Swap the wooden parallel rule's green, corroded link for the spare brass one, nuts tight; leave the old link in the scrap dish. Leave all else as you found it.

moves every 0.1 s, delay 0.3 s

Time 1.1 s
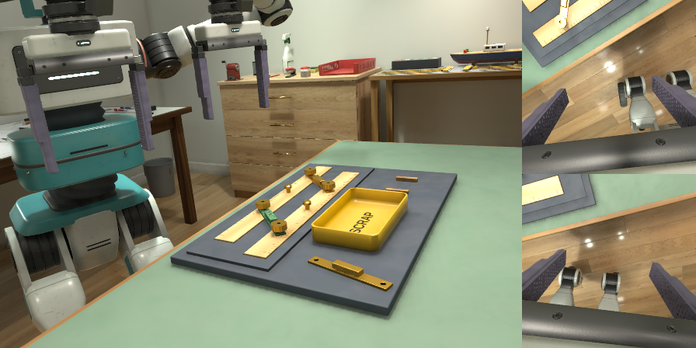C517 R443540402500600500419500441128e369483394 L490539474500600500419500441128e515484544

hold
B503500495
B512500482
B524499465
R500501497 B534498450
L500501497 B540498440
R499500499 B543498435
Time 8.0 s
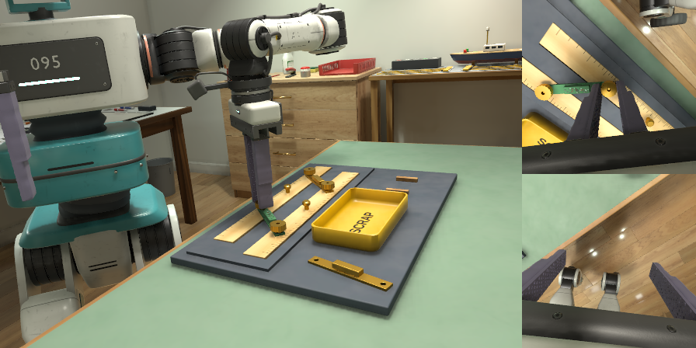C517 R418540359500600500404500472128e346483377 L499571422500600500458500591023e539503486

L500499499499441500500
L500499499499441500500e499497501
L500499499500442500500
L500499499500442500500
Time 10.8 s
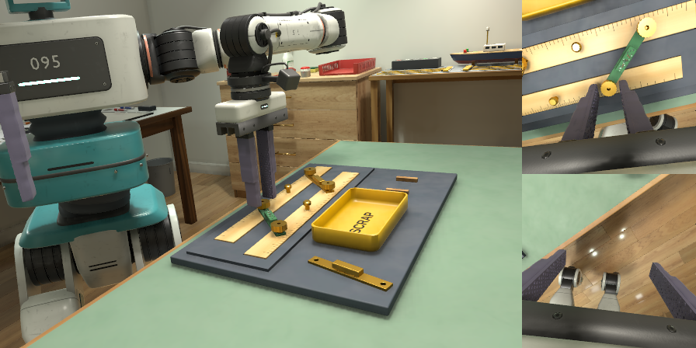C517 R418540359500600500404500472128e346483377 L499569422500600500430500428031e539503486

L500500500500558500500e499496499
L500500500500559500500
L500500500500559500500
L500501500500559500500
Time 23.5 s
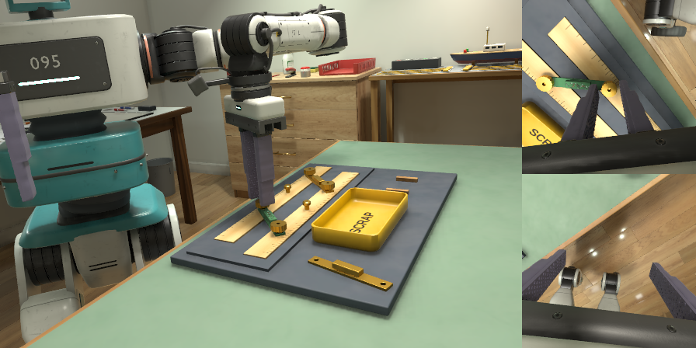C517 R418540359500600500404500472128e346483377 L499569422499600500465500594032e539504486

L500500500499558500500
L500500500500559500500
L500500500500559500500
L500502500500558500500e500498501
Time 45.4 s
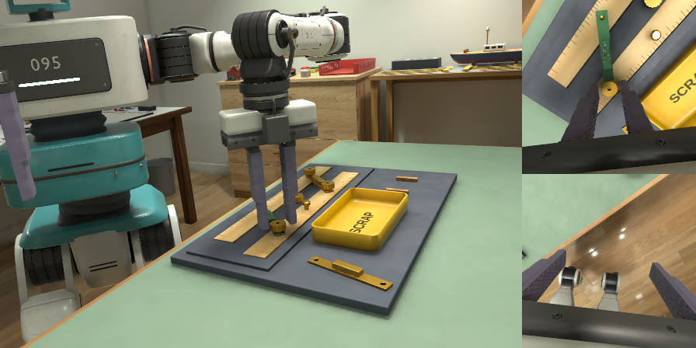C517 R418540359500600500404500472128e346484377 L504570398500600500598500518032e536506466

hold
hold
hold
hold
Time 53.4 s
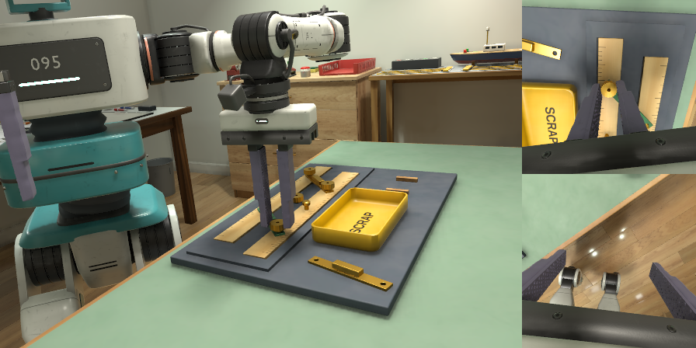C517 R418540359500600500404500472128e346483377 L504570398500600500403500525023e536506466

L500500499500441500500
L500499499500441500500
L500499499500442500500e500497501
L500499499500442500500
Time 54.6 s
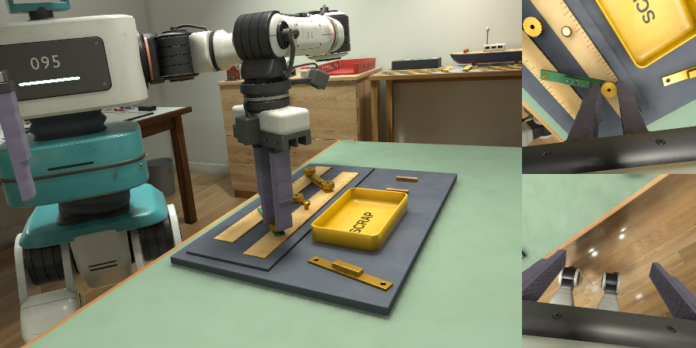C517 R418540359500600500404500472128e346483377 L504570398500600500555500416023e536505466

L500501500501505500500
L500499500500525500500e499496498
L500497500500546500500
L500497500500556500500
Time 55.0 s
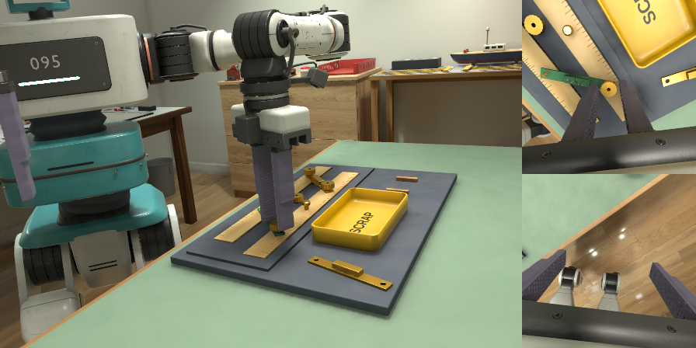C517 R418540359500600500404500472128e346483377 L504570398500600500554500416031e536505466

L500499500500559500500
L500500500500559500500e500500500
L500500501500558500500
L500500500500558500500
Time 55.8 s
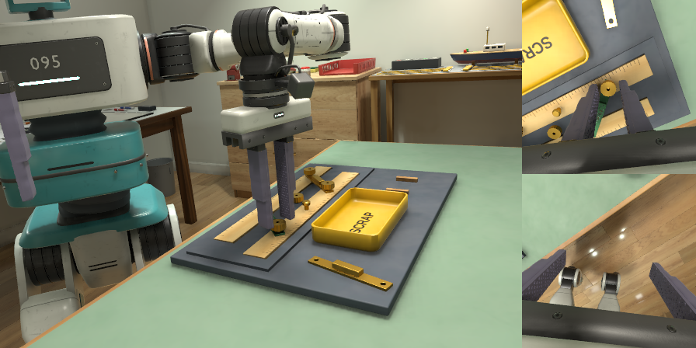C517 R418540359500600500404500472128e346483377 L504569398500600500416500446031e536505466

L500500500500559500500
L500500500500559500500
L500500500500558500500e500500500
L500500500499558500500
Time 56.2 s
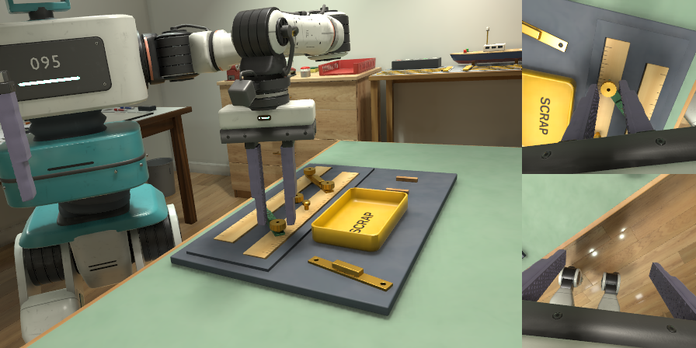C517 R418540359500600500404500472128e346483377 L504569398500600500405500530031e536505466

L500500500499559500500
L500500500500559500500e500500500
L500500500500558500500
L500500500500558500500
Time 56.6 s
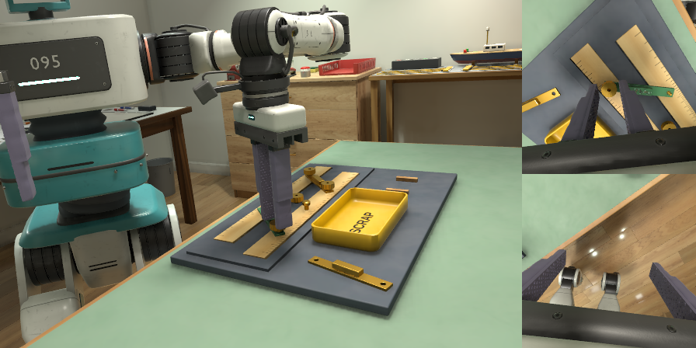C517 R418540359500600500404500472128e346483377 L504569398500600500463500593031e536506466

L500500500500558500500e500498501
L500500500500559500500
L500500500500559500500
L500502500500558500500
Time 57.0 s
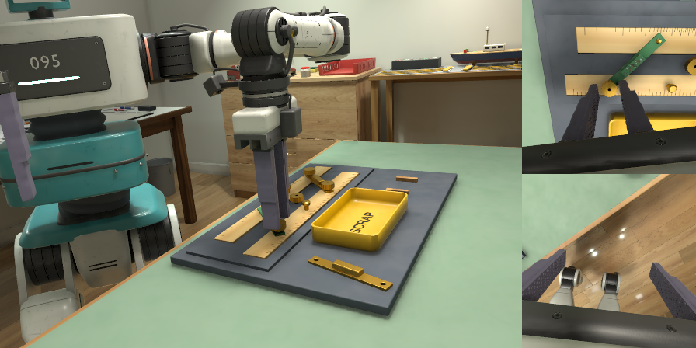C517 R418540359500600500404500472128e346483377 L504569398500600500549500587031e536506466

L500503499500554501468
L500503500500534501500
L500501500499512500500
hold
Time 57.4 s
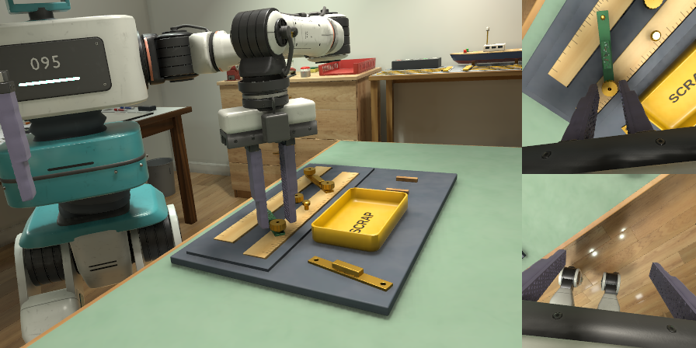C517 R418540359500600500404500472128e346483377 L504569398500600500598500518031e536506466

L500500500500500500500
hold
hold
hold
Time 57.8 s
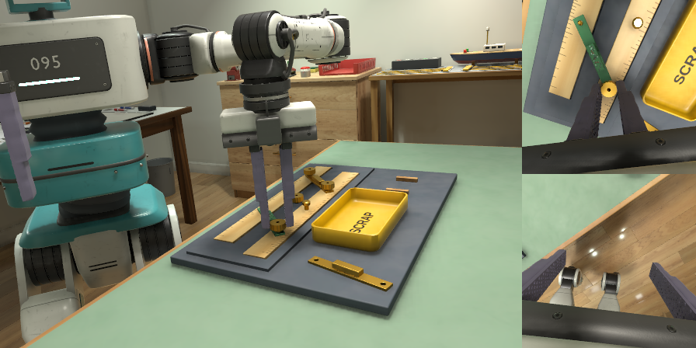C517 R418540359500600500404500472128e346483377 L504570398500600500600500498023e536507466

L499500500500475500500e500496501
L499500500500451500500
L499500500500442500500
L499500500500441500500
L499500500500441500500e500498500
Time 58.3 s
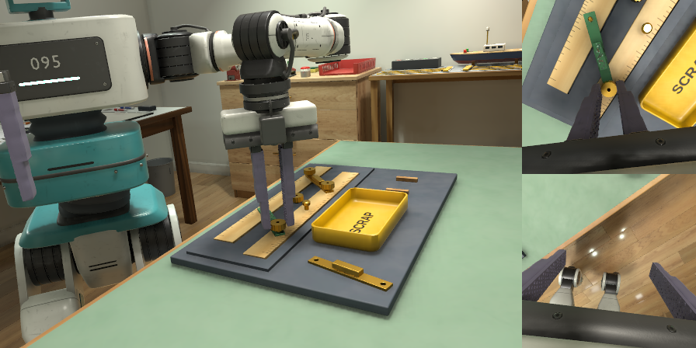C517 R418540359500600500404500472128e346483377 L505570398500600500597500523023e536506466

L499500500500441500500
L499500500500441501500
L499500500500441501500
L499499500500441500500e499497500
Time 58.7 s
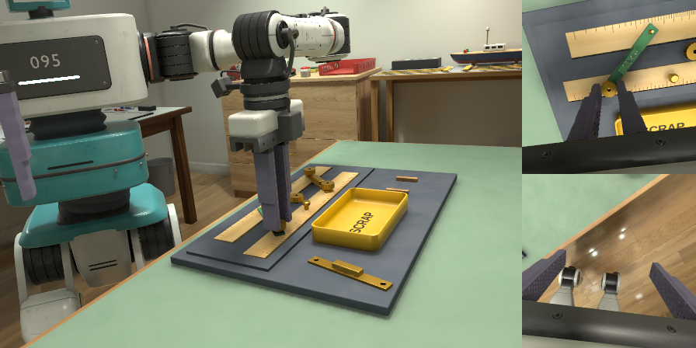C517 R418540359500600500404500472128e346483377 L505570398500600500544500590023e536506466

L499499499501441500500
L499499499500441500500
L499499499500441500500
L499499499500441501500e500499500
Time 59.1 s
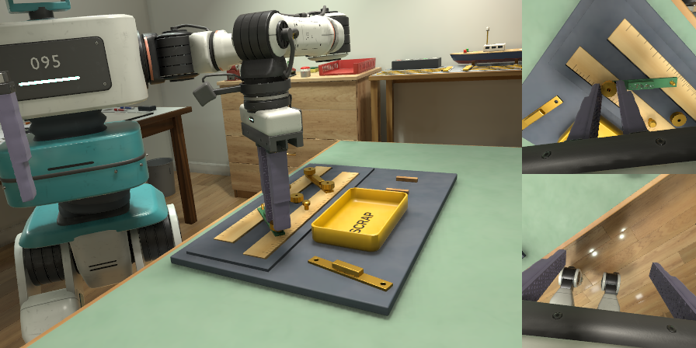C517 R418540359500600500404500472128e346483377 L505570398500600500458500591023e536506466

L499499499500442500500
L499499499499442500500
L499499499499441500500e500499501
L499499499500441500500
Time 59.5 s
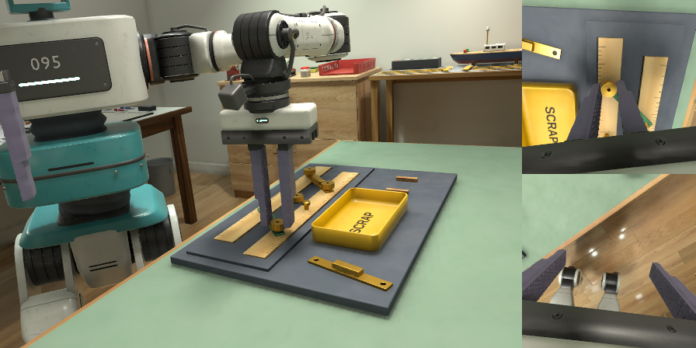C517 R418540359500600500404500472128e346483377 L505570398500600501403500525023e536506466

L499499499500441500500
L500499499500441500500e500497501
L500499499500442500500
L500499499500442500500
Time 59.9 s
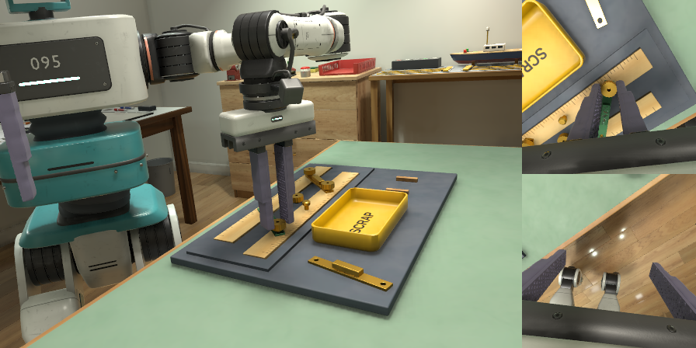C517 R418540359500600500404500472128e346483377 L504570398500600500419500441023e536506466

L500499499500441500500
L500499499500441500500
L500499499500446500510e499497498
L500499500500466500509
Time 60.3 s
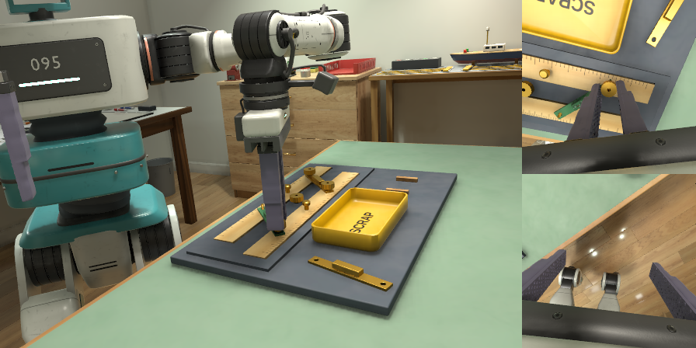C517 R418540359500600500404500472128e346483377 L504570398499600500494500400023e536505466

L500499500500488500500
hold
hold
hold
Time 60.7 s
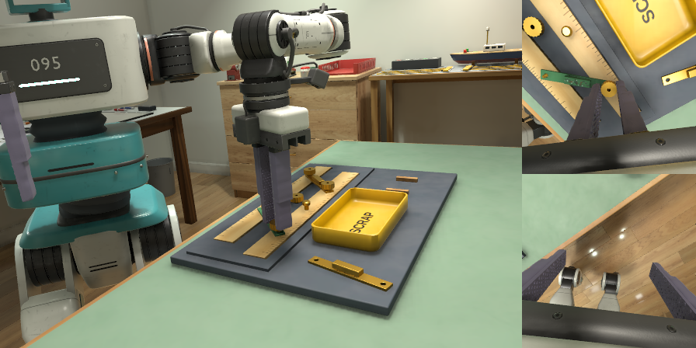C517 R418540359500600500404500472128e346483377 L504570398500600500554500416023e536505466

L500500500500504500500
L500499500500524500500
L500498500500546500500
L500498500500557500500
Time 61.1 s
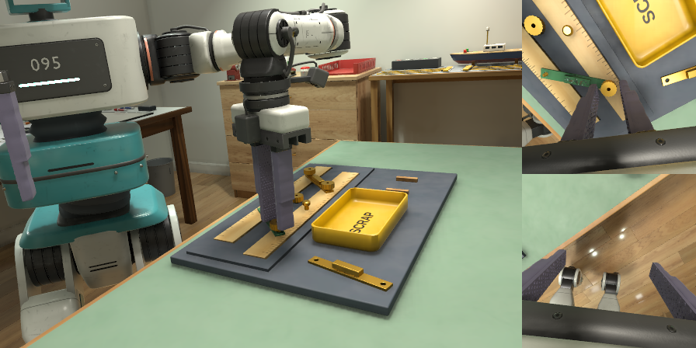C517 R418540359500600500404500472128e346483377 L504569398500600500554500416032e536505466

L500499500500558500500e500498500
L500500501500558500500
L500500500500559500500
L500500500500559500500
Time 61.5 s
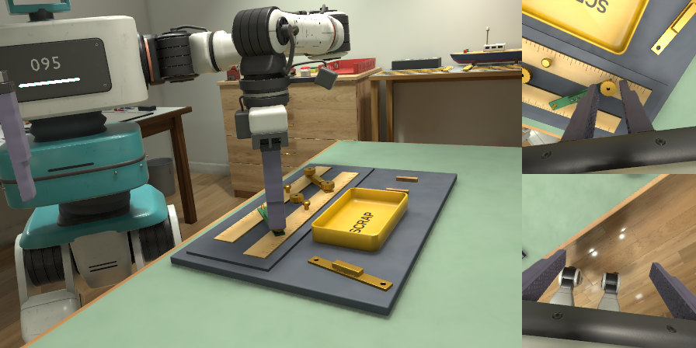C517 R418540359500600500404500472128e346483377 L504569398499600500489500401032e536505466

L500500500500558500500e500499500
L500500500500558500500
L500500500500558500500
L501500500500559500500
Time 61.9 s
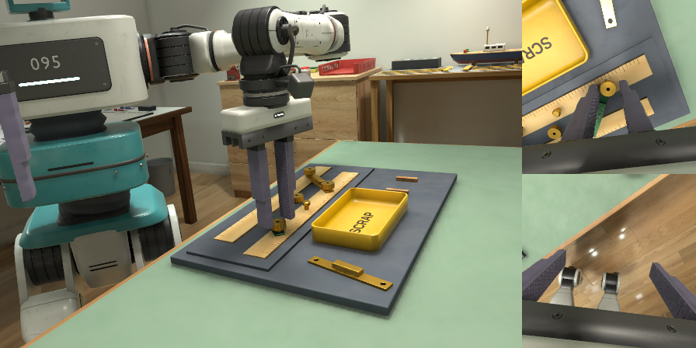C517 R418540359500600500404500472128e346483377 L504569398499600500416500446032e536505466

L501500500499559500500e500500501
L500500500499558500500
L500500500500558500500
L500500500500558500500e500500500
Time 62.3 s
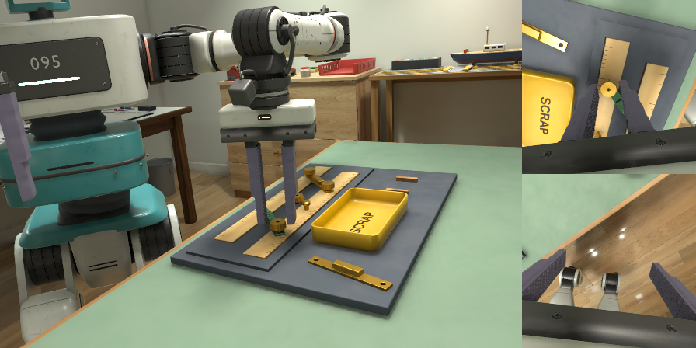C517 R418540359500600500404500472128e346483377 L504569398499600500405499531032e536506466

L500500500500559500500
L500500500499559500500
L500500500499558500500e500500501
L500500500500558500500
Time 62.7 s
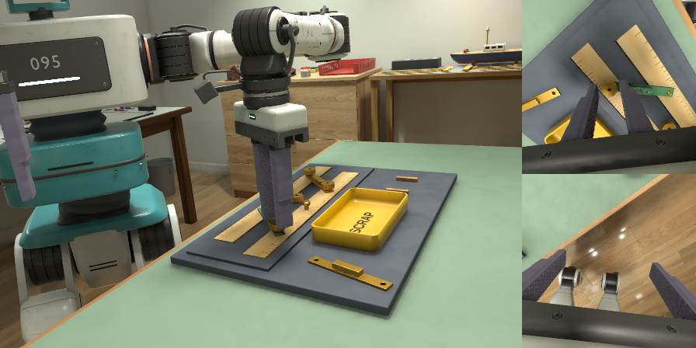C517 R418540359500600500404500472128e346483377 L504569398499600500463499593032e536506466

L500500500500558500500
L500500500500558500500e500498501
L500500500500559500500
L500502500500559500500
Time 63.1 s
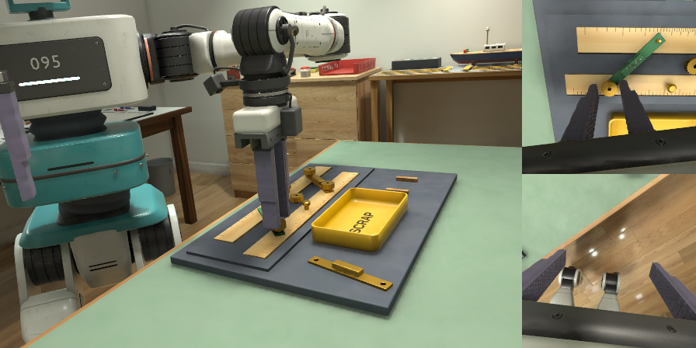C517 R418540359500600500404500472128e346483377 L504569398500600500549500587032e536506466

L500504500500554500468
L500502500500534501500
hold
L500500500
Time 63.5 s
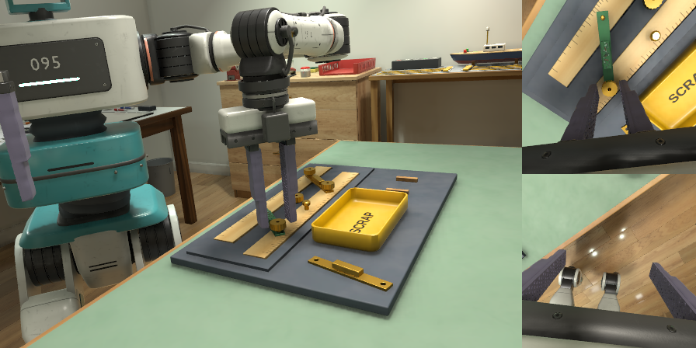C517 R418540359500600500404500472128e346483377 L504569398500600500598500518032e536506466

L499500500499500500500
hold
L499500500500500500500
hold
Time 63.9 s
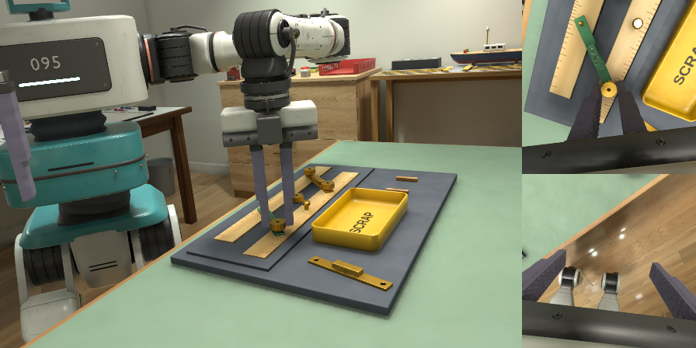C517 R418540359500600500404500472128e346483377 L504570398499600501600501499023e536507466

hold
L499500500500475500500e500496501
L499500500500451500500
L499500500500442500500
L499500500500441500500
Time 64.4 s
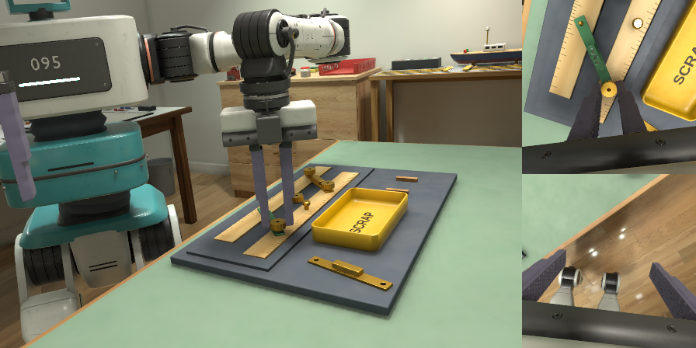C517 R418540359500600500404500472128e346483377 L504570398500600500600500503023e536507466

L499500500501441500500
L499500500501441500500e500497500
L499500500500441500500
L499500500500441500500
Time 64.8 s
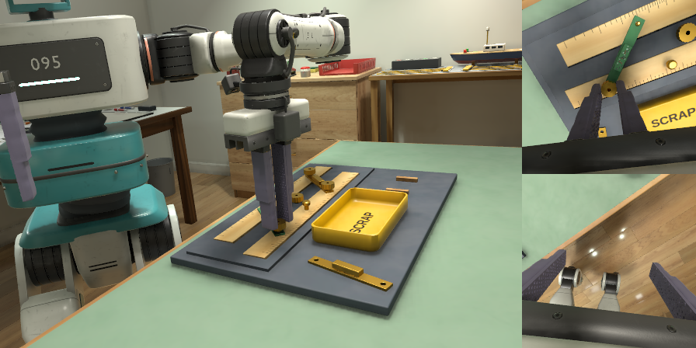C517 R418540359500600500404500472128e346483377 L505570398500600500563500578023e536506466

L499500500501441500500
L499500499501441500500e500497500
L499500499500441500500
L499500499500441500500
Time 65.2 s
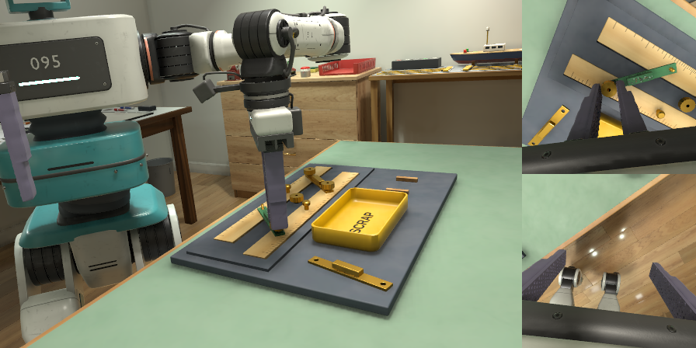C517 R418540359500600500404500472128e346483377 L505570398500600500479500598023e536506466

L499500499500441500500
L499500499500441500500
L499500499500441500500e500498500
L499500499500440500500
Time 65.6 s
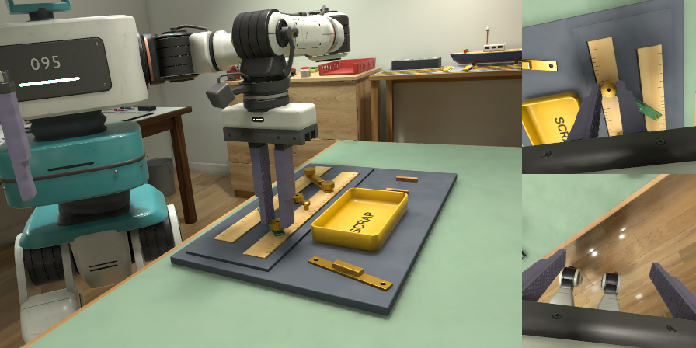C517 R418540359500600500404500472128e346483377 L505569398500600500411500546023e536506466

L499500499500440500500
L500500499500441500500
L500500499500441500500e500497501
L500500499500441500500
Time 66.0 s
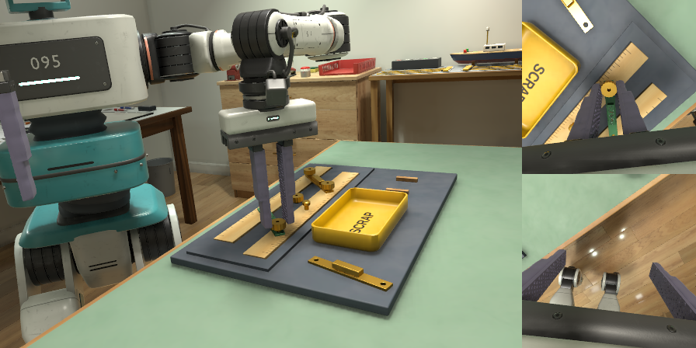C517 R418540359500600500404500472128e346483377 L504569398500600500408500460023e536505466

L500500500500441500500
L500500500500442500500
L500500500500442500500
L500499500500445500500e500497501
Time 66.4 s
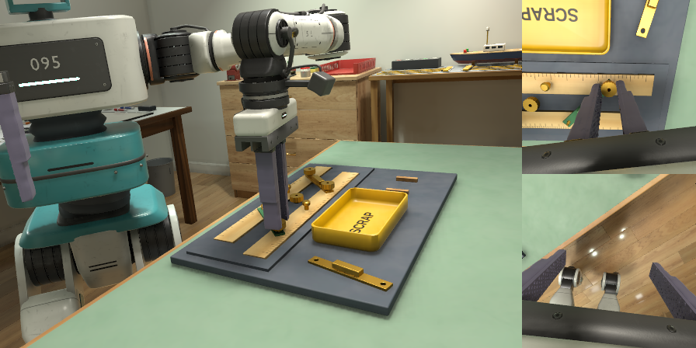C517 R418540359500600500404500472128e346483377 L504569398500600501473500404023e536505466

L500498500500466500500
L500497500500488500500
L500497500
hold
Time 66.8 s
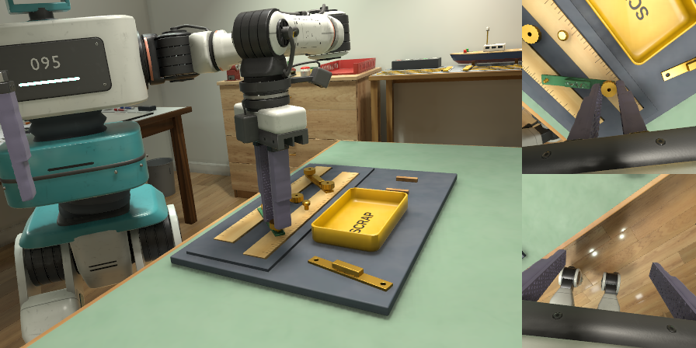C517 R418540359500600500404500472128e346483377 L504569398500600500551500414023e536505466

hold
hold
L500496500
L499491500500503499500
L496491498500514499500
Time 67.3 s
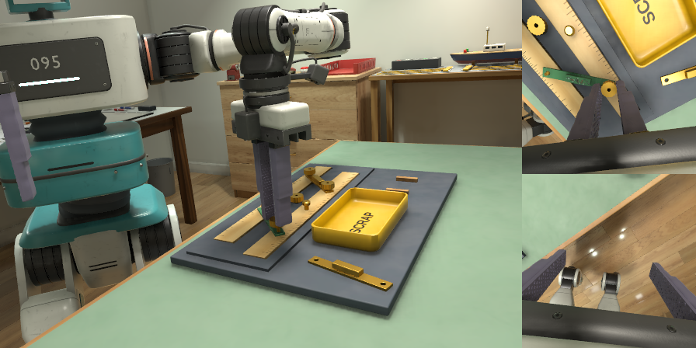C517 R418540359500600500404500472128e346483377 L504568398499600500555500417023e536504466

L491495496500527500500
L486498495500541500500
L483500494500552500500e497499488
L481502493500557500500e496499486
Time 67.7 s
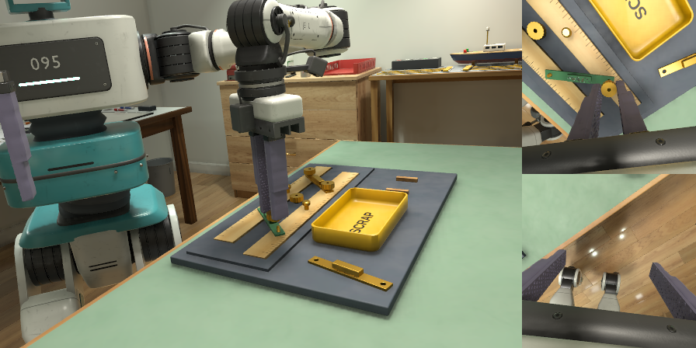C517 R418540359500600500404500472128e346483377 L503565398500600500542500409023e536504465

L481504493500556501500e496499487
L485506495500547501500
L489507496500538500500
L494509498500538500500
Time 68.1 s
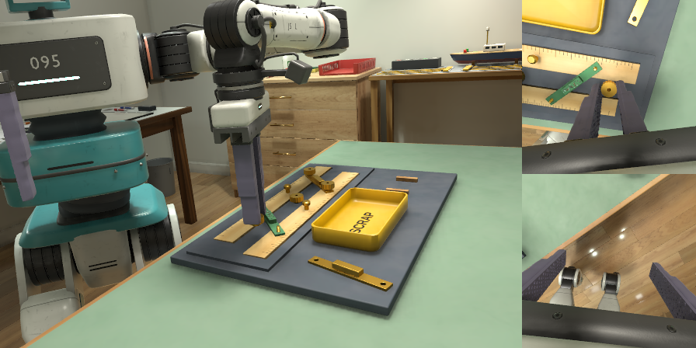C517 R418540359500600500404500472128e346483377 L495566395500600500466500406023e534504460

L498511499500539500500
L500510500500525500500
L500507500500509500510
L500503500500501500509
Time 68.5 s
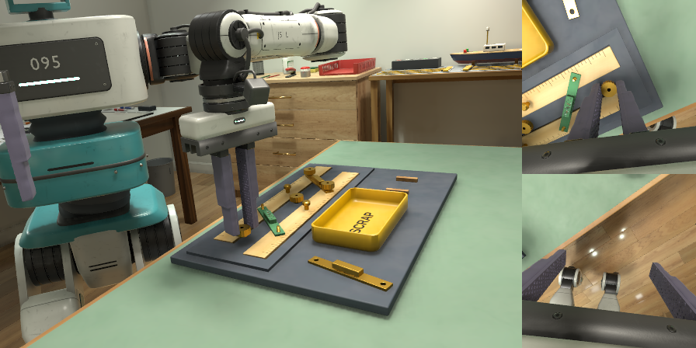C517 R418540359500600500404500472128e346483377 L491569394500600500417500444023e533505456

hold
hold
hold
hold
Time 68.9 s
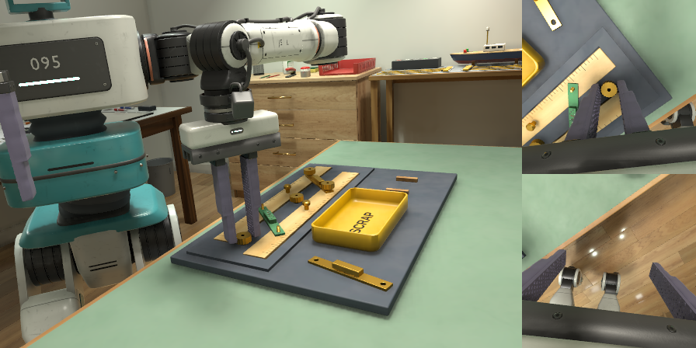C517 R418540359500600500404500472128e346483377 L491572394500600500410500457033e533506456

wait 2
L500491500
L501483502500501500496
L505484508500503500500
L510489517500506500500
L515494527500510500500
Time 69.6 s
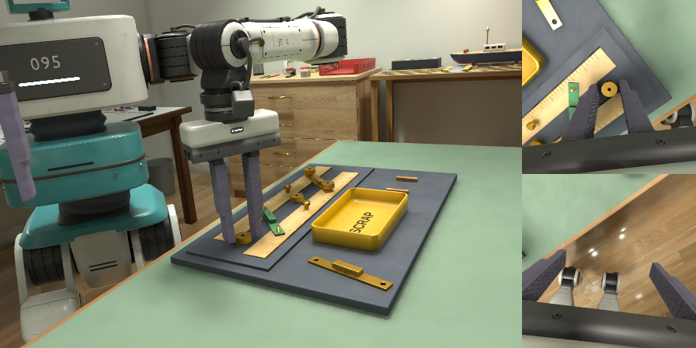C517 R418540359500600500404500472128e346483377 L491570394500600500410500456032e533506456

L518497532500513500500
L516501529500511500500
L512505522501508500500
L506505512501504500500
